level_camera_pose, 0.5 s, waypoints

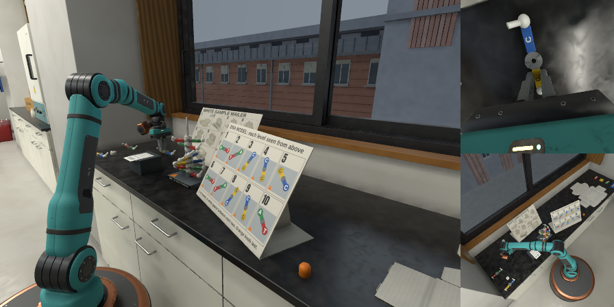R -387 399 1441, 12 98 -13, -70 -1 -71, 15. Base. Camera 1231, 0 28 96, 100 1 0
R403600610512598487430499429015 B500500500

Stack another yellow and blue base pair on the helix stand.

R422566580503598483402500480009
